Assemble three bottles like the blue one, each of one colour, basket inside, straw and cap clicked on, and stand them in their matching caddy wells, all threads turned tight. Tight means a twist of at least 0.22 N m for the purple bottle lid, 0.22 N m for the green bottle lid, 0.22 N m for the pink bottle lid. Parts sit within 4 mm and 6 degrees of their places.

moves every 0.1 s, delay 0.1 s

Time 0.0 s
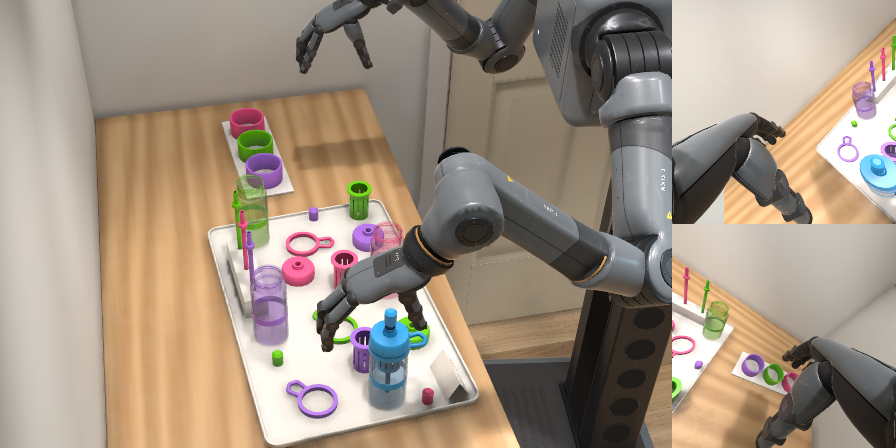C539 R499732653500600500400500496096t517487622i529606624m506607625r482607621e580744688 L511722474500600500600500505096t517513622i529394624m506393625r482393621e605724499

hold
Re499497507
Re498492519
R500500501e496488526
Re496487527
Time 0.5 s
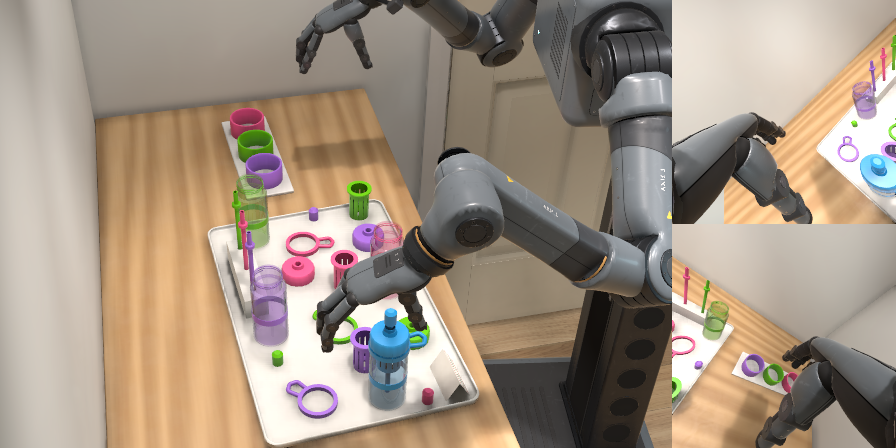C539 R499732653500600501400500496096t517487622i529606624m506607625r482607621e579742692 L511722474500600501600500505096t517513622i529394624m506393625r482393621e605724499

hold
Re499496507
hold
hold
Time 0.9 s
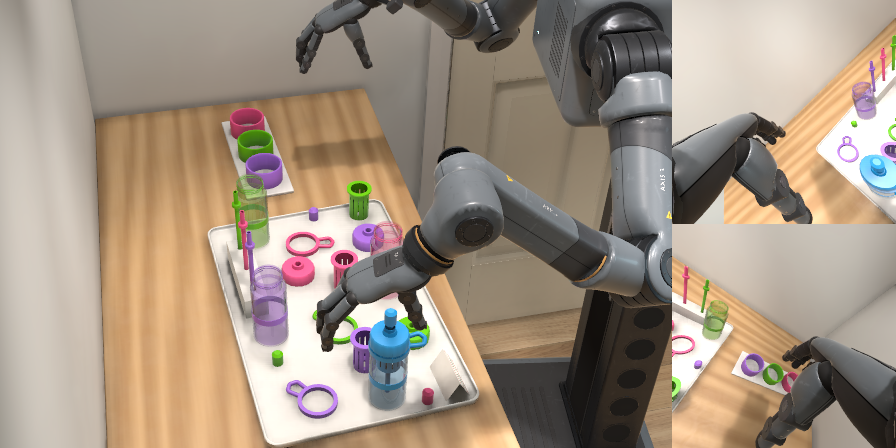C539 R499732653500600500400500496096t517487622i529606624m506607625r482607621e578738699 L511722474500600500600500505096t517513622i529394624m506393625r482393621e605724499

hold
hold
B500500496
B500500485
B501500468
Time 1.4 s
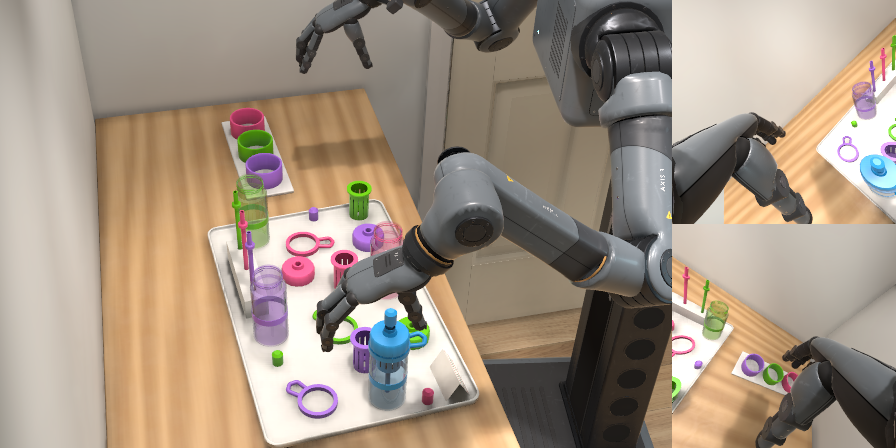C539 R499732653500600500400500496096t517487622i529606624m506607625r482607621e578738700 L511722474500600500600500505096t517513622i529394624m506393625r482393621e605724499

R500500502 L499500502 B501500451
L498499503 B502500439
R500501503 L498499503 B502500432
B502500430
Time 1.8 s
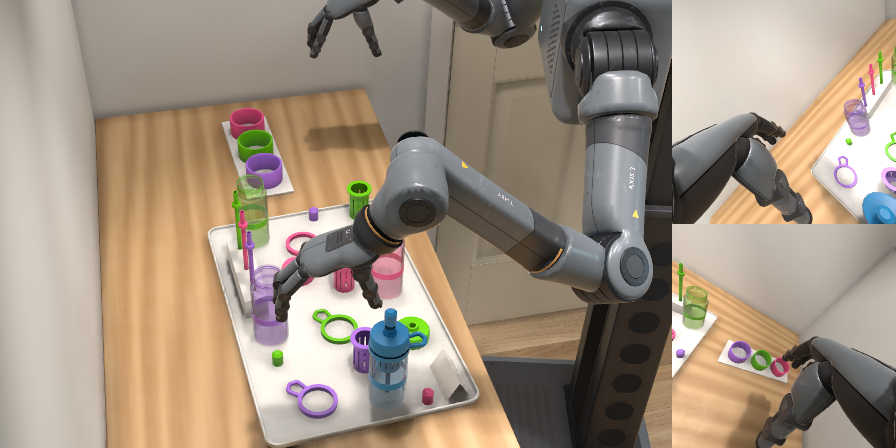C539 R505732668500600500400500509096t517487622i529606623m506607625r482607621e589738704 L494722489500600501600500492096t517513622i529394624m506393625r482393621e590724502

R501500500500501500500 B501500431
B501500437
B501500447
B501500460
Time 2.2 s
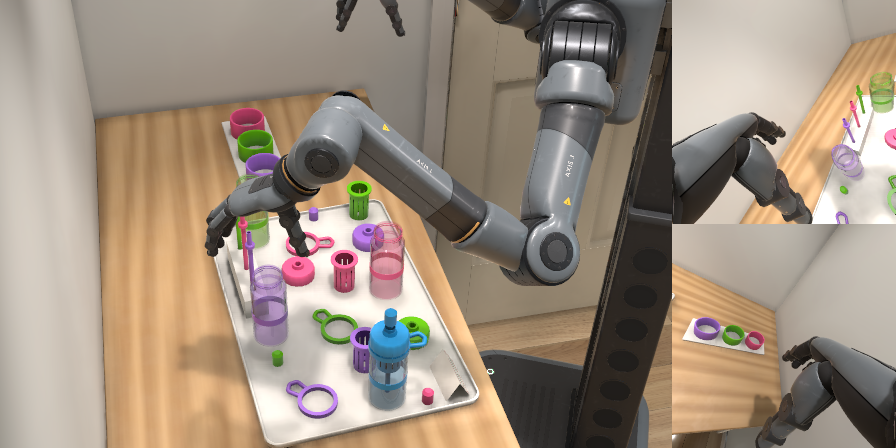C539 R518733690500600500404500530096t517487622i529606624m506607625r482607621e608738709 L471722517500600500596500472096t517513622i529394623m506393625r482393621e568724510

R499500499 B501500476
L501500498
R499499498500499500500 L501500497
hold
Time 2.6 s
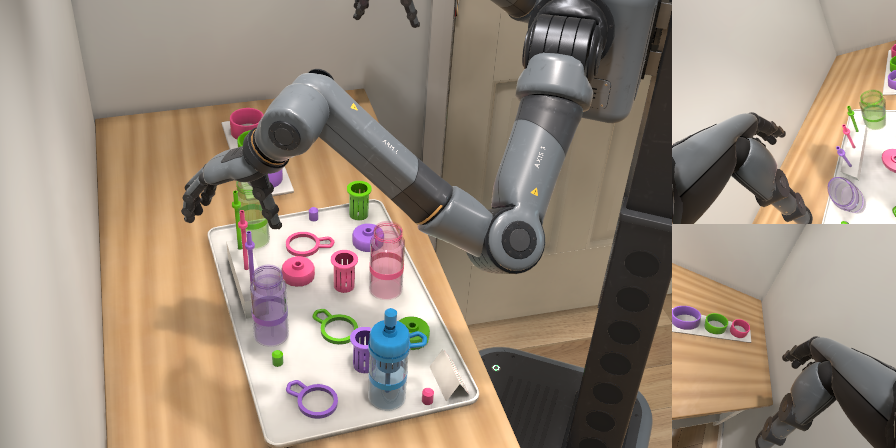C539 R525733699500600500407500538096t517487622i529606623m506607625r482607621e616738709 L463722530500600500593500464096t517513622i529394623m506393625r482393621e559724515

L501500499
hold
hold
hold
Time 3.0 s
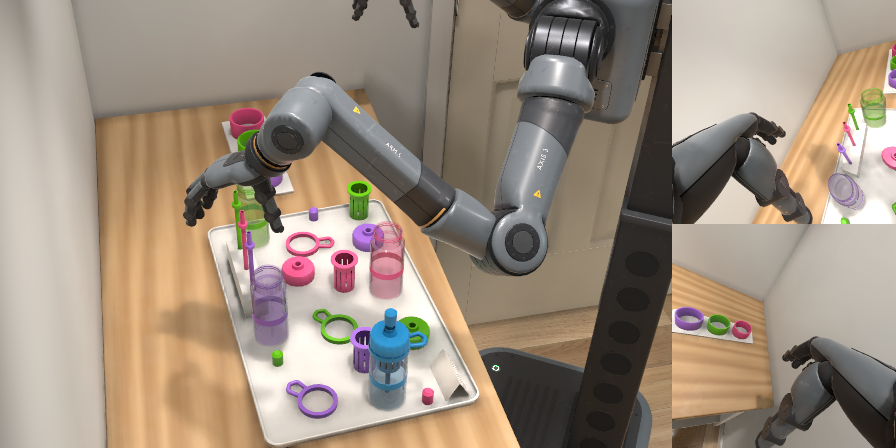C539 R524732698500600500407500536096t517487622i529606624m506607625r482607621e615738709 L464722529500600501593500464096t517513622i529394623m506393625r482393621e560724514

hold
hold
hold
Lr501513502
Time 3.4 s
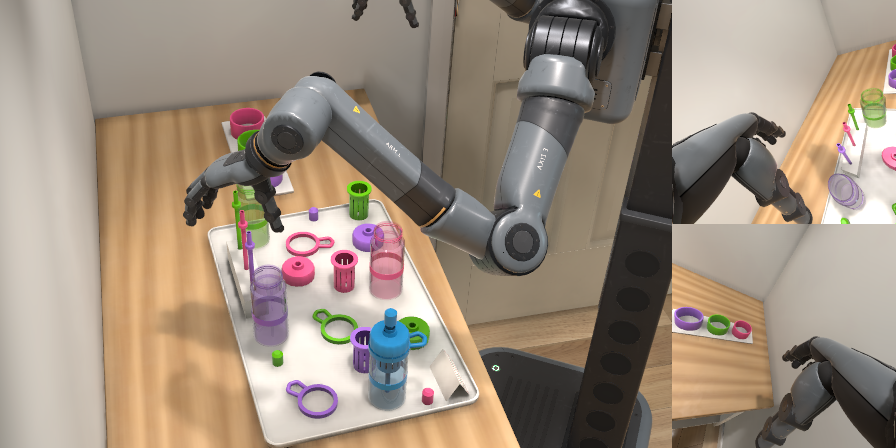C539 R524732698500600500407500536096t517487622i529606624m506607625r482607621e615738709 L464722529500600501593500464096t517513622i529394623m506393625r482393621e560724514

Lr504545493
Lr505561469
Lr504550451
Lr501524454
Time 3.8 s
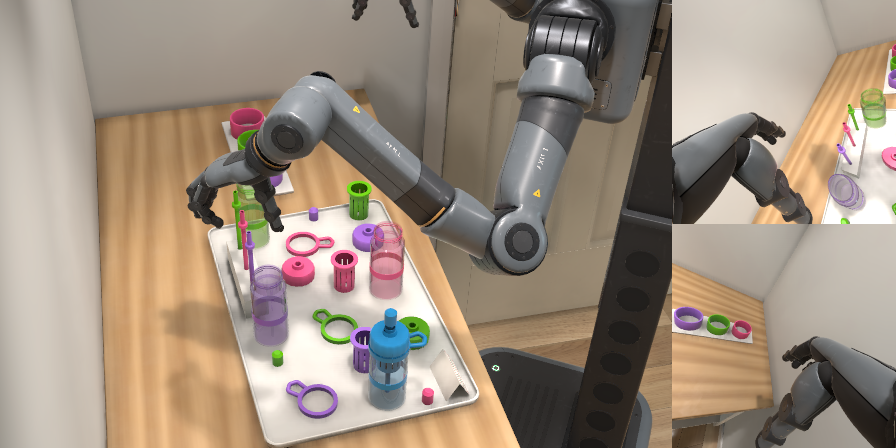C539 R524732698500600500407500536096t517487622i529606623m506607625r482607621e615738709 L464722529500600501593500464096t517513622i529394623m506393625r487447605e560724514

Lr500506474
hold
Lr500500496
Lr500500498
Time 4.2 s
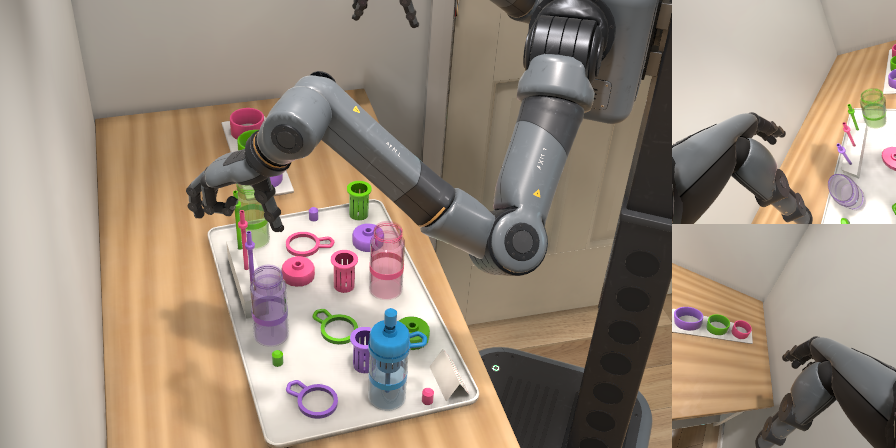C539 R524732698500600500407500536096t517487622i529606623m506607625r482607621e616738709 L464722529500600501593500464096t517513622i529394623m506393625r487460568e560724514

Rr501487501
Rr503461495
Rr505439469
Rr504447452
Rr501472452
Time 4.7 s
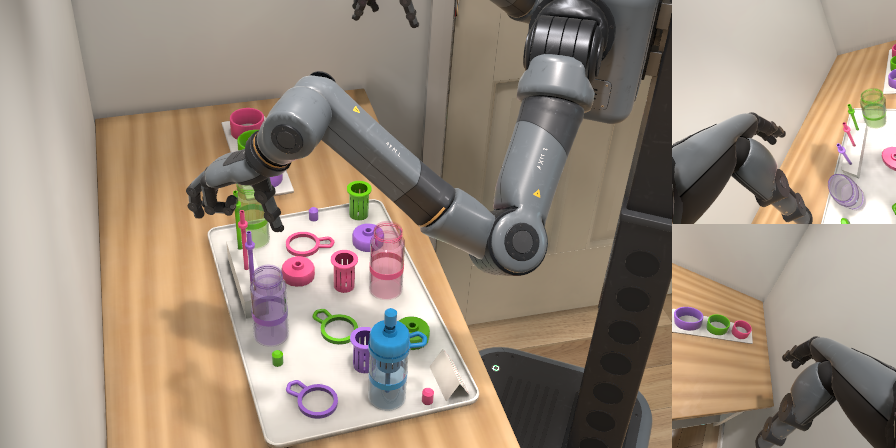C539 R524732698500600500407500536096t517487622i529606623m506607625r485568615e616738709 L464722529500600501593500464096t517513622i529394623m506393625r487460567e560724514

hold
Rr500500490
Rt500501500i500499500m500499500r500500497 Lt500499500i500501500m500501500
R495504496496501502500t500506502i499494501m500493500 L502507502t500494502i499506501m500507500
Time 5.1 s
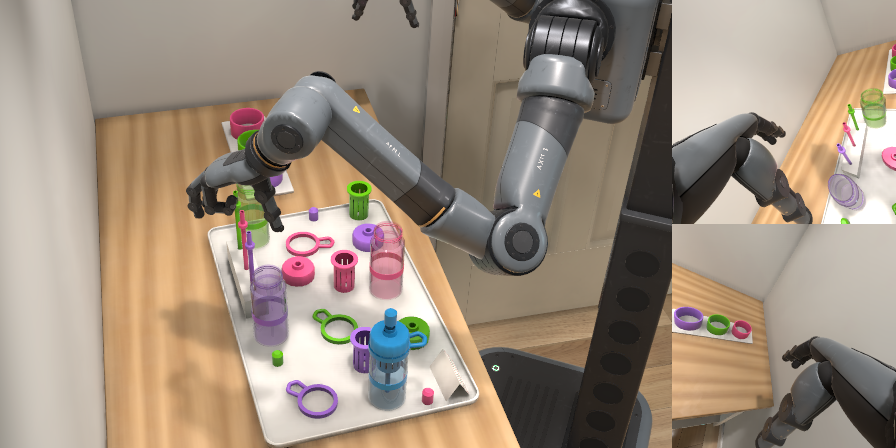C539 R524732698500600500407500536096t517487622i529606624m506607625r487540568e616738709 L464722529500600501593500464096t517513622i529394623m506393625r487460567e560724514

R488509491491502505500t500512502i499491501m500488500r500500499 L505516504t500488502i499511501m500512500
R480515485486502508500t500507502m500488500 L509529506500501500500t500486502i499514501m500512500
R474521480481503510500t500504500i499494500m500495500 L513540508t500489500i499513500m500512500
R471524476478504512500t500502499i500496500m500497500 L515544510500501500500t500491499i500505500m500510500
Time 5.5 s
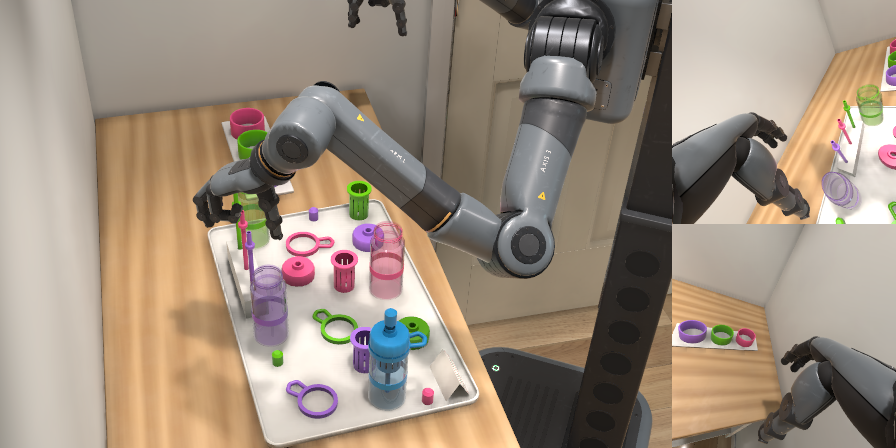C539 R519736694493599488408498538084t517497624i528597625m506596625r487540567e616741705 L466729530500600501593500464081t517502624i528405625m506404625r487460567e564727516

R470524476478505513500i500497500 L514544510500501500500t500498499i500504500m500505500
R469524476478505513500t500504500 L511536508t500498500i500501500m500501500
R469525476478504513500t500505501i500496500m500496500r500500499 L508526506t500488500i499508500m500505499r500500498
R469526475478504513500t500502500i500499500m500499500r500501500e504507473 L505514503500501500500t500497500i500502500m500502500r500501500
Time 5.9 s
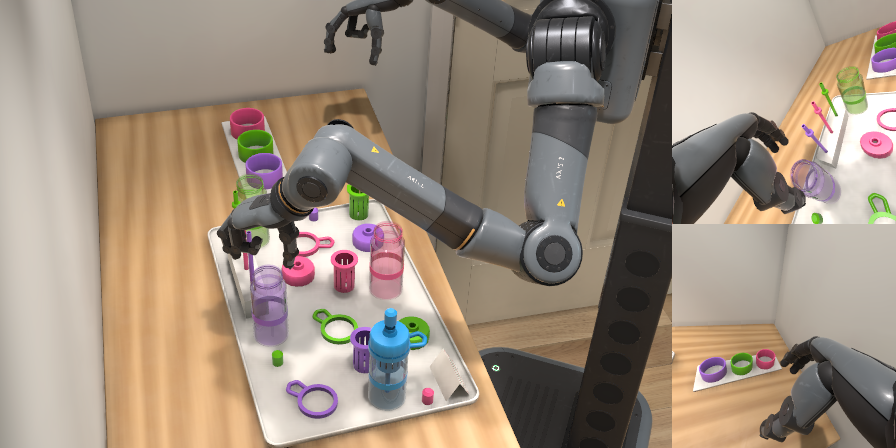C539 R506746683475588459411496545078t517499623i528593625m506594625r487540567e619747691 L471747534500600500593500463067t517495623i527412625m506412625r487460567e576733520

R469527475478504512500e503504484 L502505501t500488500i500505500m500506500r500500499
R469526475477505512500e500501494 Lt500504500i500498500m500499501r500500501
R469526475477505513500i500501500m500501500e497500501 Lm500499500
R470527476478505513500r500499500e491500500
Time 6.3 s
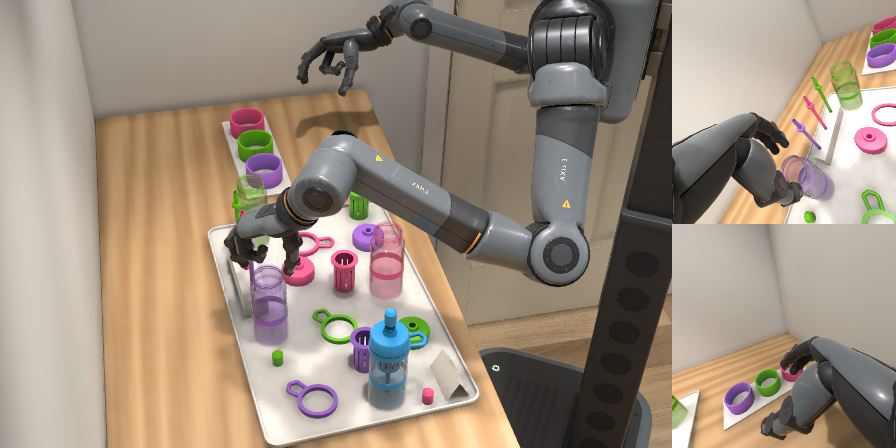C539 R492756672458564435414496552075t517501624i528592625m506592625r487541567e619749684 L473751535500600500592500462053t517486624i527417625m506416625r487460566e578734521

R470527476478505512500e485500498
R474522479481504510500
R481516484486503508500
R489509491492502505500
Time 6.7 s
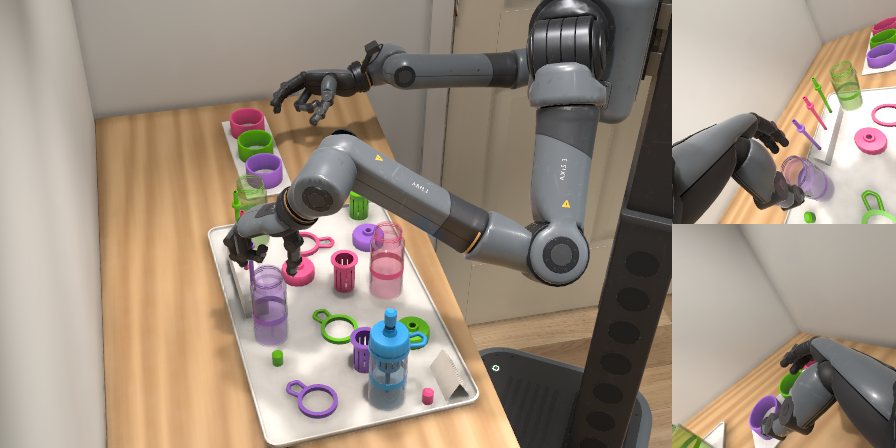C539 R479766661445533423418499558075t517501623i528593625m506593625r487540567e614748684 L473751535500600500592500462061t517492624i527415625m506414624r487460567e578734520

R496504496
hold
hold
L499506500
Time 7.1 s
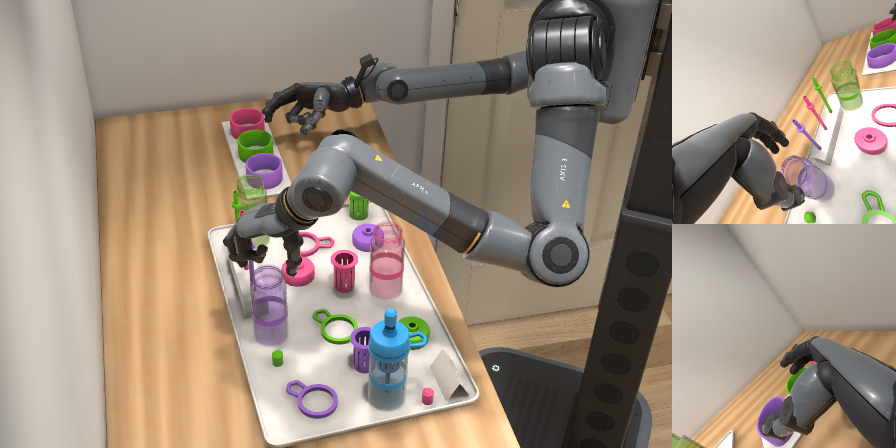C539 R476768659443525422419500559075t517501623i528593625m506593625r487540567e611748683 L473751535500600500592500462061t517492624i527415625m506414624r487460567e578734520

L498513501
L499516501
L500516500
L501515500499499500500
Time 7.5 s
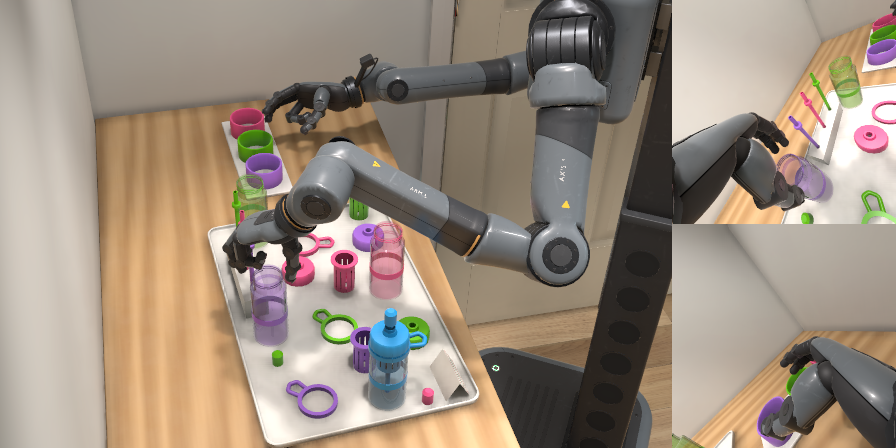C539 R476768659443525422419500559075t517501623i528593625m506593625r487540567e611748683 L472755536500600501592500462061t517492624i527415625m506414624r487460567e579735521

L501513500
L501507500500500500500
L500502500
hold
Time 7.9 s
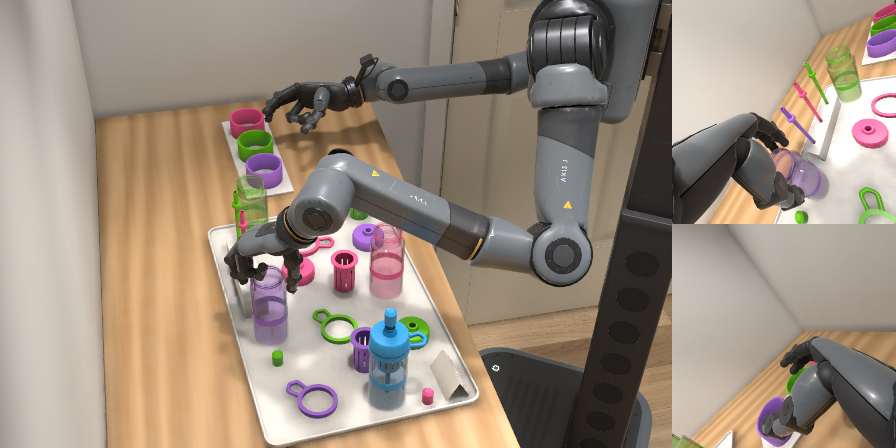C539 R476768659443525422419500559075t517501623i528593625m506593625r487540567e611748683 L472760535500600500593500462061t517492624i527415625m506414624r487460567e580736522

Lt500497500i500502500m500503500
Lt500495500i500505500m500505500
hold
Lt500496500i500505500m500505500
Lt500496500i500505500m500505500
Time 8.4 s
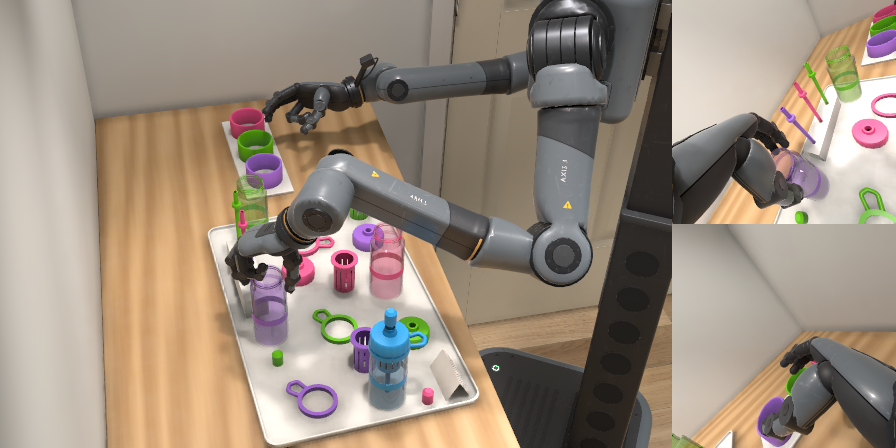C539 R476768659443525422419500559075t517501623i528593625m506593625r487540567e611748683 L472760536500600500593500462054t517488624i527418625m506418624r487460567e580736522

Lt500496500i500505500m500505500
Lt500501500i500505500m500499500
Li500505500m500499500
Lt500499500i500501500m500501500
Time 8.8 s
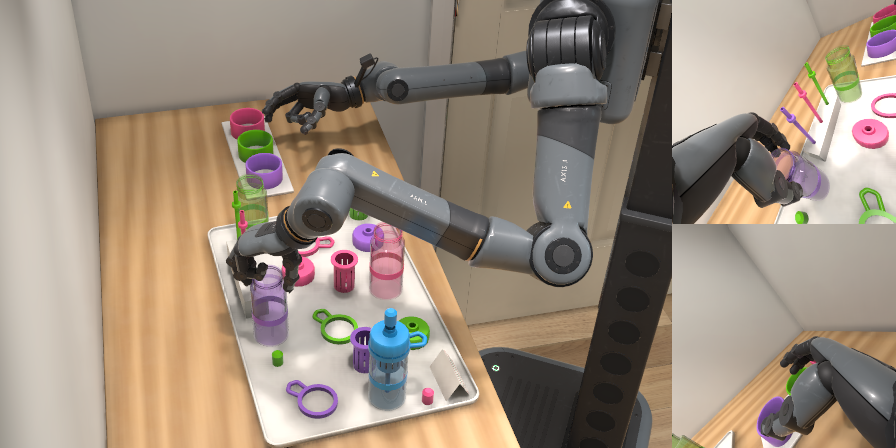C539 R476768659443525422419500559075t517501623i528593625m506593625r487540567e611748683 L472760536500600500593500462049t517487624i526424625m506421625r487460567e580736522

Lt500493499i500502499m500504499r500500499
Lt500491499r500500497
Li500503499m500504499
Li500503500r500500497
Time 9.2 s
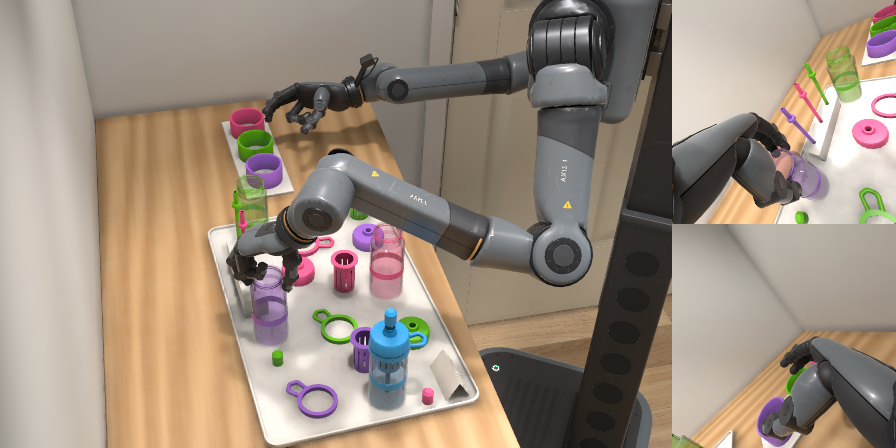C539 R476768659443525422419500559075t517501623i528593625m506593625r487540567e611748683 L472760536500600500593500462044t517484623i526425624m506423624r487460565e580736522

Lt500494500i500503500m500504500r500500498
Lt501493500i500504500m500505500r500500497
L500500500t501491500i500504500
L500493500t501490499i500505500m500506499r500499497
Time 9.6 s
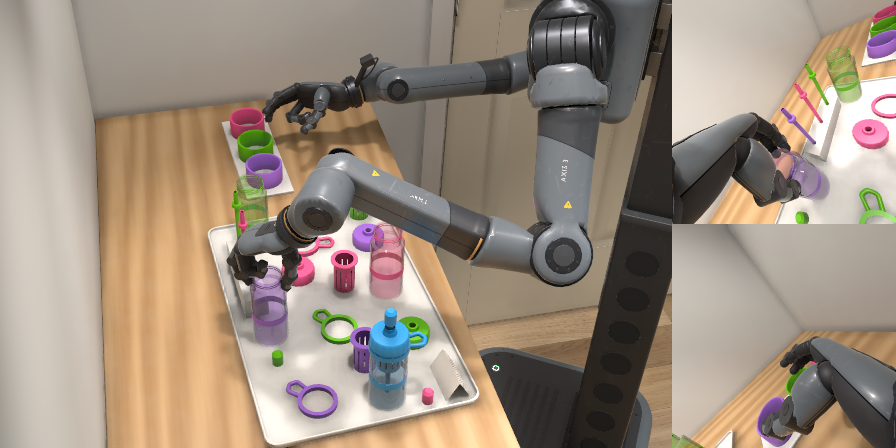C539 R476768659443525422419500559075t517501623i528593625m506593625r487540567e611748683 L472760536500600500593500462041t517483624i526427624m506424624r487460562e580736522

L500485500t501488498i500505499m500508498
L500479500t500487498i499507499m500509498r500499498
L500476500t500486498m500510498r500499498
L500473500
